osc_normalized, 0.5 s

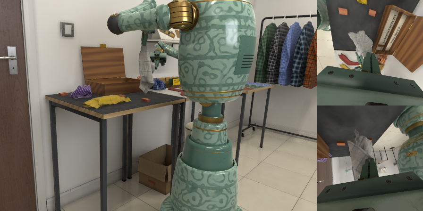R 458 -68 985, -39 70 -60, -88 -48 2, 2. L 466 31 1128, 30 -15 -94, 95 2 30, 2. Base. Camera -597 1109 1094, 64 -74 -22, -75 -66 4

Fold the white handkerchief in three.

[0.179, -0.155, 0.152, -0.417, -0.208, -0.257, 0.95, 0.174, 0.056, -0.118, 0.027, 0.100, -0.003, 0.95, 0.000, 0.000, 0.000]
